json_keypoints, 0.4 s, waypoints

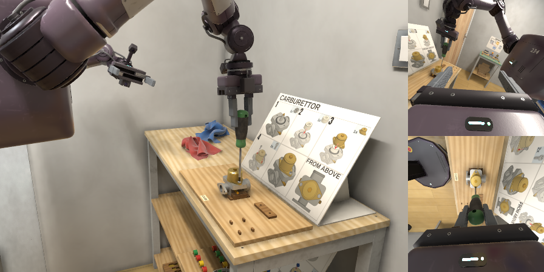R 531 -173 234, -1 -13 -99, 99 -16 1, 32. L 391 178 327, -14 -99 -7, -94 11 33, 110. Base. Camera -20 -769 427, 56 78 -28, 81 -58 1
{"right": {"points": [532.9, -157.9, 352.8, 505.4, -169.0, 233.6, 557.0, -177.2, 233.9]}, "left": {"points": [408.1, 296.1, 335.4, 329.8, 185.1, 348.4, 451.7, 170.3, 305.8]}, "base": [0.0, 0.0, 0.000]}

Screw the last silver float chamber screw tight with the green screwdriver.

{"right": {"points": [543.9, -162.8, 351.3, 525.8, -166.3, 232.3, 539.5, -180.9, 232.3]}, "left": {"points": [408.2, 296.5, 334.9, 330.0, 185.4, 347.9, 451.9, 170.6, 305.2]}, "base": [-0.1, 0.0, 0.000]}
